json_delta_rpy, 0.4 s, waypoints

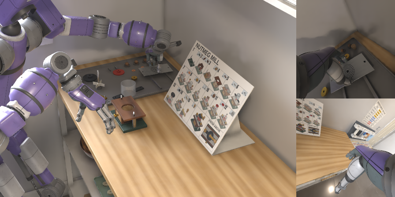R 457 -154 264, 0 0 -100, 100 0 0, 96, tips 15 -12 123, 21 106 124, 4 106 125, -13 107 122. L 366 642 37, 0 0 -100, 72 -70 0, 56, tips 15 -12 125, 24 -84 126, 6 -84 125, -10 -42 57. Base. Camera 1050 -1220 1120, -31 79 -54, 93 36 0

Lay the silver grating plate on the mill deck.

{"right": {"position": {"x": 0.6, "y": 0.0, "z": -0.6}, "rotation": {"roll": -0.1, "pitch": 0.9, "yaw": 0.0}}, "left": {"position": {"x": 0.0, "y": 0.0, "z": 14.0}, "rotation": {"roll": 0.0, "pitch": 0.0, "yaw": 0.1}, "grip": 0.43, "thumb": {"thumb_x": 0.8, "thumb_y": -5.3, "thumb_z": 0.0}, "index": {"index_x": -0.2, "index_y": 3.8, "index_z": -0.1}, "middle": {"middle_x": 0.1, "middle_y": 4.2, "middle_z": 0.0}, "ring": {"ring_x": 0.0, "ring_y": -1.4, "ring_z": -0.5}}, "base": {"forward": -0.1, "left": 0.5, "turn_left": 0.0}}
